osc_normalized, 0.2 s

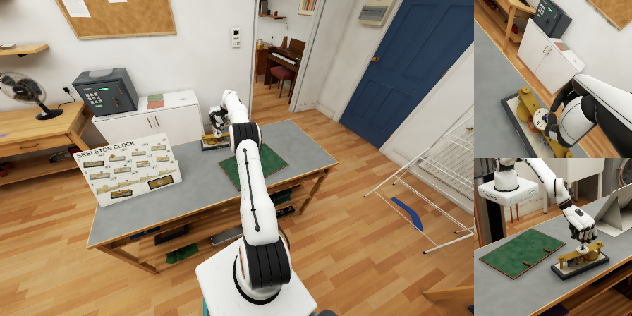R 865 -246 136, 0 0 -100, 99 15 0, 0, tips 25 51 155, 26 78 158, 10 63 91, -15 60 81, -31 58 74. Camera 12 113 783, 60 -36 -72, -52 -86 0

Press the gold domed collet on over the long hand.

[-0.005, 0.010, -0.029, 0.000, 0.000, 0.000, 0.99, 0.000, 0.000, 0.000, 0.000, 0.000, 0.000, 0.000, 0.000, 0.000, 0.000, 0.000, 0.000, 0.000, 0.000, 0.000]
